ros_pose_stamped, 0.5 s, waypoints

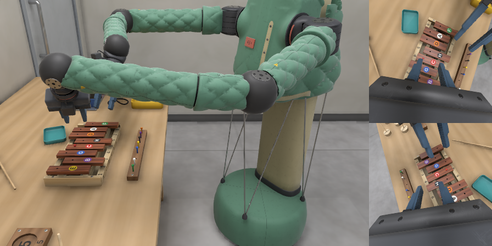R 876 16 156, 49 44 -76, 67 -74 0, 40. L 982 59 157, -22 -47 -86, -91 41 1, 40. Camera 1201 942 567, -51 -73 -45, -82 57 0
right_pose: {position: {x: 0.8762, y: 0.0160, z: 0.1564}, orientation: {x: -0.875, y: -0.336, z: -0.326, w: 0.124}}
right_gripper: {position: 0.0400}
left_pose: {position: {x: 0.9820, y: 0.0593, z: 0.1570}, orientation: {x: 0.525, y: -0.808, z: 0.142, w: 0.228}}
left_gripper: {position: 0.0400}

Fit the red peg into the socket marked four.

finished: true
